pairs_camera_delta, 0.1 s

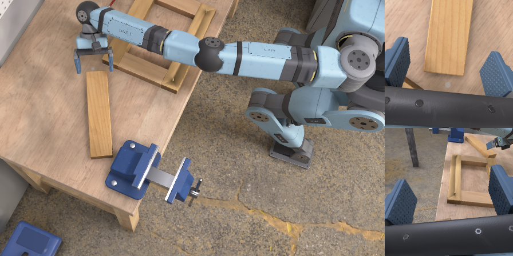R 187 -688 1468, -33 91 -27, -89 -39 -22, 94. L -314 -195 1482, 2 90 43, -99 8 -12, 92. Camera 1442, 9 -33 -94

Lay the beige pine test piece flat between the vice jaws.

R: position x=+0 y=+0 z=+0 | L: position x=+0 y=+16 z=+8 rotation rx=-5.9 ry=+0.4 rz=-0.7
